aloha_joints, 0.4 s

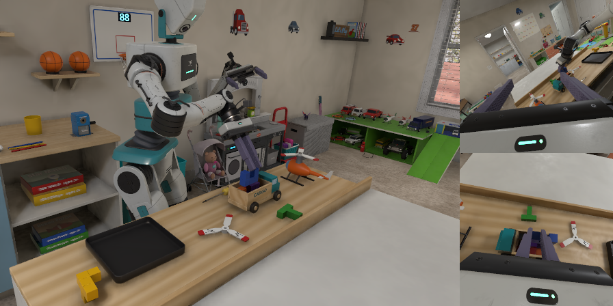R joints 62 53 -77 131 -148 104 102, 464 -280 150, 54 -35 -77, -54 -84 0, 22. L joints 6 21 32 137 -80 86 -47, 379 172 373, 48 -87 -11, -84 -42 -33, 128. Torso joints 366. Base. Camera 547 -1340 574, -15 93 -34, 98 18 6
[0.102, 0.373, 0.564, 2.399, -1.403, 1.494, -0.814, 1.00, 1.077, 0.919, -1.345, 2.279, -2.587, 1.816, 1.784, 0.17, 0.366, 0.000, 0.000, 0.000]

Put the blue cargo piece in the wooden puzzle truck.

[0.102, 0.373, 0.565, 2.399, -1.403, 1.494, -0.814, 1.00, 1.074, 0.932, -1.343, 2.238, -2.592, 1.770, 1.754, 0.00, 0.366, 0.000, 0.000, 0.000]
